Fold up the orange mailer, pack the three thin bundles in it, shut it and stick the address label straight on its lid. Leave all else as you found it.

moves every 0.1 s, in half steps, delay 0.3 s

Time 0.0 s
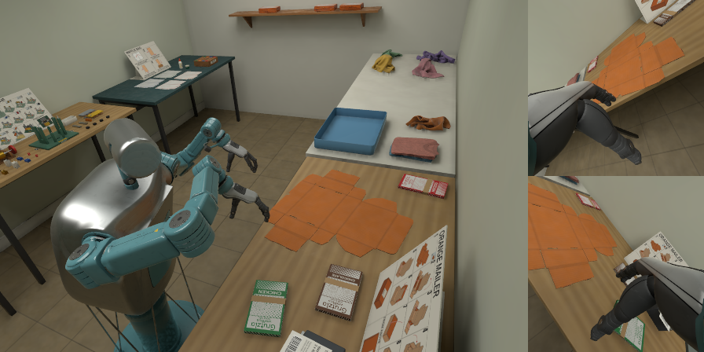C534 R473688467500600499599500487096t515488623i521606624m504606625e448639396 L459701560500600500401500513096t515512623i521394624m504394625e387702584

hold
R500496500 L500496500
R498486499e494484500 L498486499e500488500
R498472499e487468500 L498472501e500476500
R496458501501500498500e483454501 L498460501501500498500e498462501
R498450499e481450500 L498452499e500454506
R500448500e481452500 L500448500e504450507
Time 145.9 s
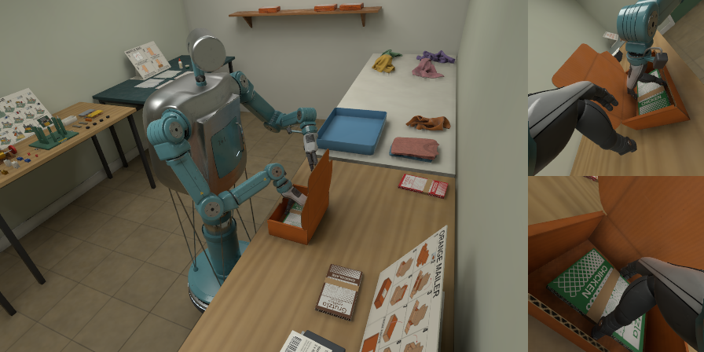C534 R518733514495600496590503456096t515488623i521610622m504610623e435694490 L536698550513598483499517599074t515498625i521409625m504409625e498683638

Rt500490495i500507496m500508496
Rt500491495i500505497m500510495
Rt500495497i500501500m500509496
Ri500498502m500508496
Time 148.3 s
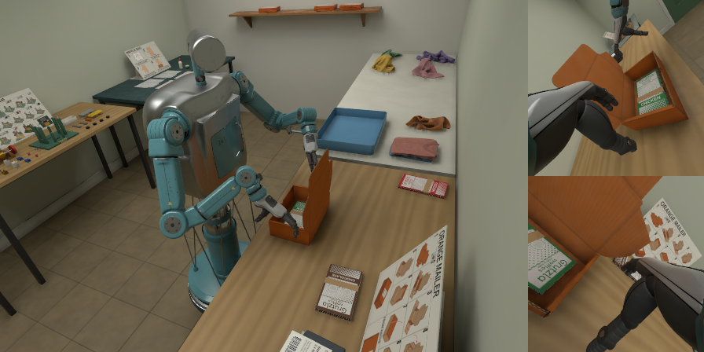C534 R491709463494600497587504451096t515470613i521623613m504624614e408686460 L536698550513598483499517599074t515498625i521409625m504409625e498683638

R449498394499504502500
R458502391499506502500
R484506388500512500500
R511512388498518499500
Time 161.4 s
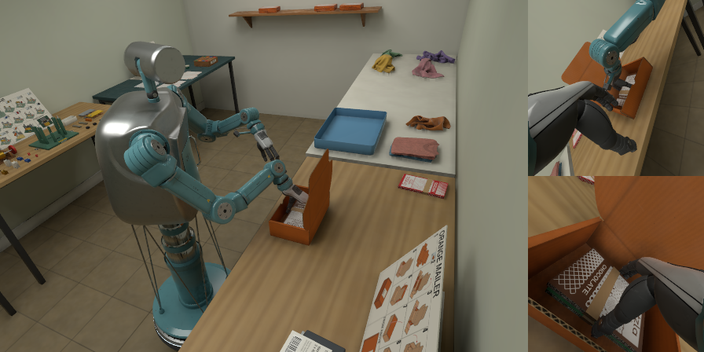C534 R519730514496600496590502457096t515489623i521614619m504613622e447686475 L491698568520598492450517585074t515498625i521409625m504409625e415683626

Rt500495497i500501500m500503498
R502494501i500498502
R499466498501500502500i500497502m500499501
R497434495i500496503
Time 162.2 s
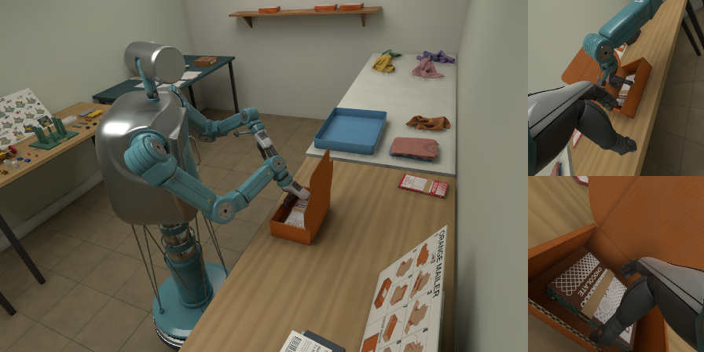C534 R519719513495600497590503457096t515481619i521615619m504615620e449685474 L491698568520598492450517585074t515498625i521409625m504409625e415683626

Rt500493498i500503499m500502500
Rt500494499i500502500m500501500
Rt500486497i500505499m500503501 Li500499500
Rt500498500i500501500m500500501 Lt500505500i500493499m500497500
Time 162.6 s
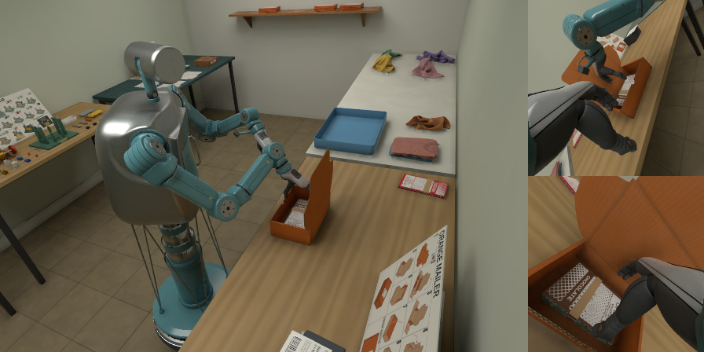C534 R519711514494600496590504457096t515495622i521607621m504611621e451683475 L491698568520598492450517585074t515498625i521409625m504409625e415683626

Rt500506501i500496501m500497501 Lt499518497i500480494m500486497
Rt500514503i500490503m500494501 Lt499528491i500473489m500477493
Lt502531485i500469484m500469487
Lt501523484
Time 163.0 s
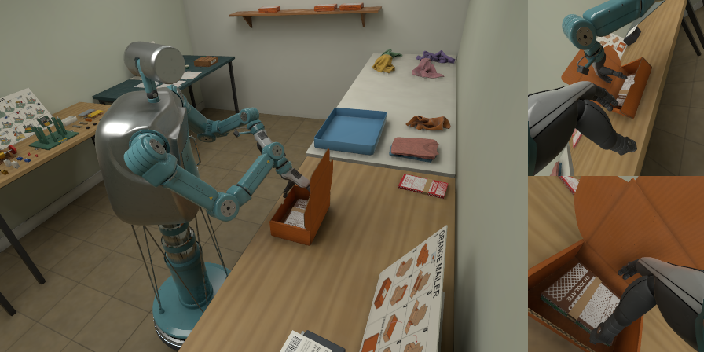C534 R519711514494600496590504457096t515485621i521612620m504613621e451683475 L491698568520598492450517585085t515503624i521401624m504405625e415683626

Lt499512490i500488492m501485492
Lt499504495i500496496m501491494
Lt500502498
Lm500497497
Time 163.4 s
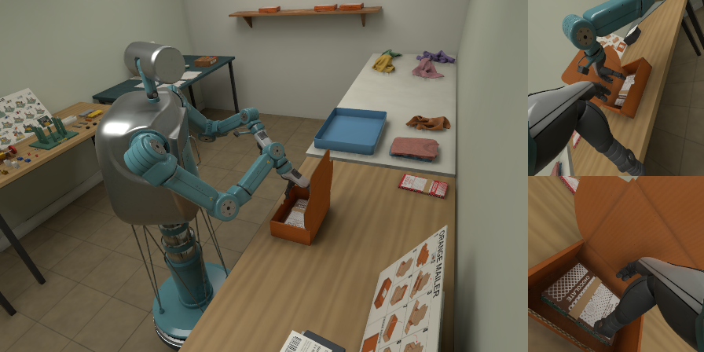C534 R519711514494600496590504457094t515497623i521603623m504608622e451683475 L491698568520598492450517585096t516534610i521372609m504376613e415683626

R497500495t500484496i500510497m500505499 L501500502t500498502i500503503m500503503
R479498464500498500500t500483496m500506499 L506494521t500498501i500502501m500502501
R458498426502496501500i500509497e468530426 L514488542t500492506i500506504m500504502
R446498404502496499500t501494498e456532405 L517484553t500497503i500503503m500502502
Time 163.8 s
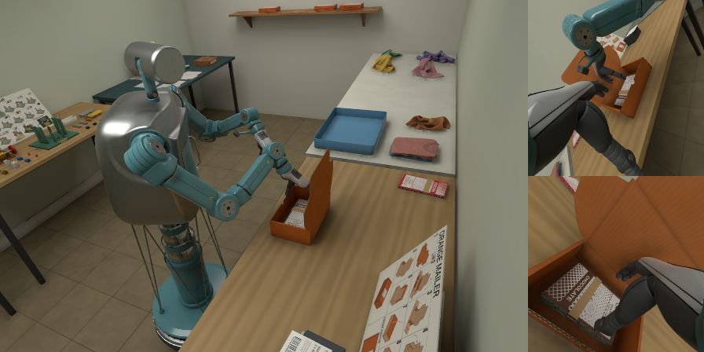C534 R519711513494600496590504457096t515495623i521604623m504609622e451683474 L491698568520598492450517585096t515536607i521371607m504370609e415683626

R445496400502496499500 L517486555501502502500t500495503i500504503m500503502
R444496401500496500500 L517486555t500502499i500499500m500500501
R444498401500496500500 L517486555t500498501i500502501m500502500
R444498401500496500500 L517484553t500492505i500506503m500503501
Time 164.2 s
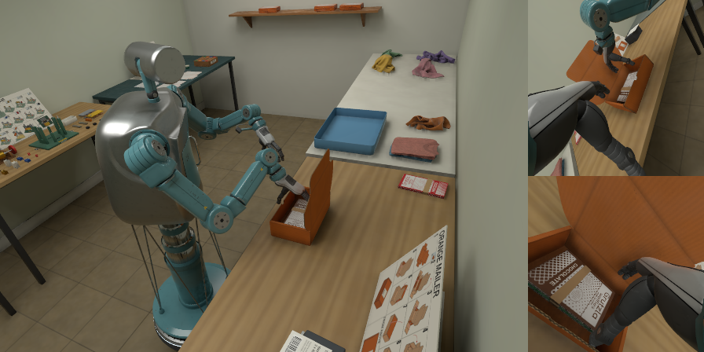C534 R510710498495600498591503459096t515481619i521613620m504614621e442689457 L493696577519598492451517585096t515531611i521375611m504374611e415679630

R444496401502494501500 L517484555502500501500t500501500i500499500m499500500
R447496400 L517486555i500498499m500499500
R447498400502496501500e425472404 L518486556501500502500
R454498398502492501500 L517486553t500503498m500499500
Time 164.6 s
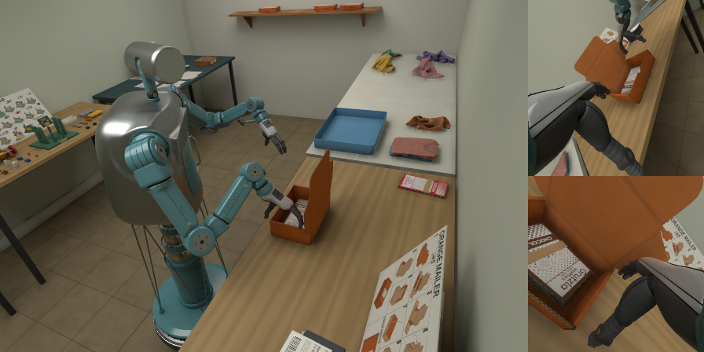C534 R498710477496600498593503462096t516480619i521613620m504614621e428691437 L497693588518598492451516586096t515527614i521379613m504376612e416675635

R463496395502490499500 L517484553502502501500
R486496395505484497500 L517484553
R515498398507476496500 L517486555
R550502413511470493500 L518486556501500502500
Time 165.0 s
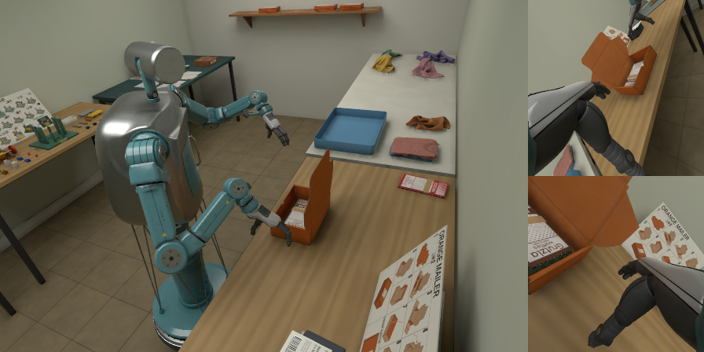C534 R488709455497600500594503467096t516480619i521613620m504614621e410683417 L500690600517598492451515586096t515532611i521375611m504375612e419671638

R578502436513466491500 L517486555
R594506479513468491500 L517486553
R599510518511470491500 L517486553
R595514552509474492500 L518486556502502501500
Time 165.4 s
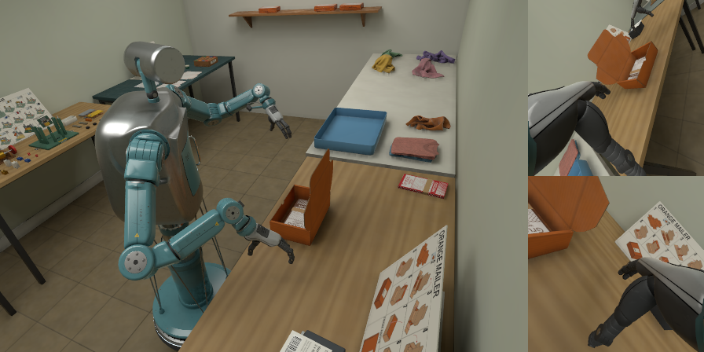C534 R496709435500600508599501489096t516480619i521613620m504614621e405671405 L504686613516598493452514587096t515532611i521375611m504374612e422666640

R585514566508478494500 L517486553
R554510550506486495500 L510490535
R520506523
R501502509
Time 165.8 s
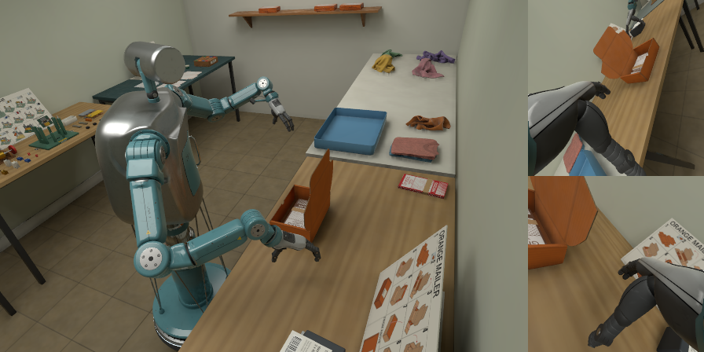C534 R516711443503599515600496508096t516480619i521613620m504614621e422673409 L508683625516598493453514587096t515532611i521375611m504374612e426661641

hold
hold
hold
B500501499
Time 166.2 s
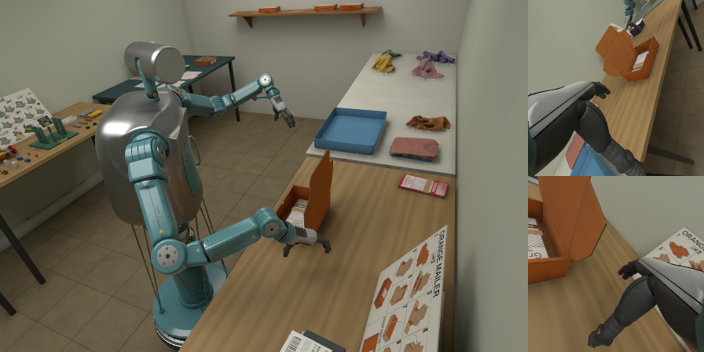C534 R518712445504599516599495510096t516480619i521613620m504614621e424674411 L508682626516599493453513587096t515532611i521375611m504374612e427660641

B501503494
B503507487
B505511479
B507514472
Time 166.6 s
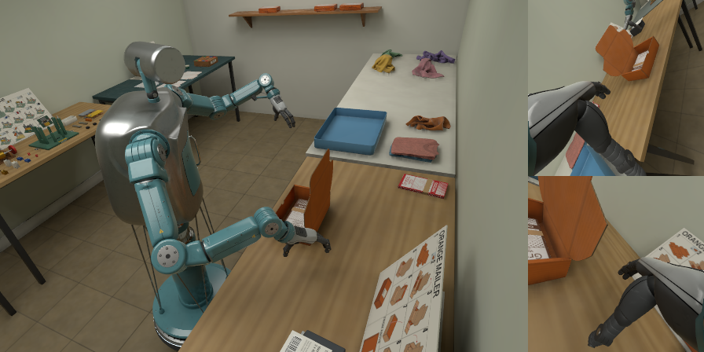C534 R518712445504599516599494510096t516480619i521613620m504614621e424674412 L509682626516599493453513587096t515532611i521375611m504374612e428660641

B508518465
B510521459
B512524452
B513527446
